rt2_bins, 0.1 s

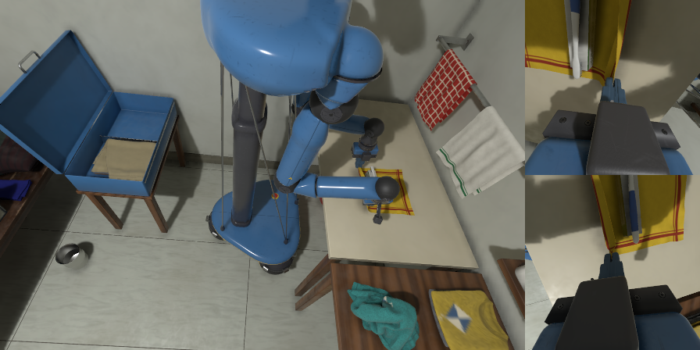R 387 -201 357, 25 32 -91, 97 0 26, 2. L 383 4 338, 15 0 -99, -99 0 -15, 2. Base. Camera -110 -730 1215, 6 58 -81, 99 4 10

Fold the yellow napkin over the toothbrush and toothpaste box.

0 133 128 131 131 131 129 255 134 129 132 128 127 128 249 128 128 128
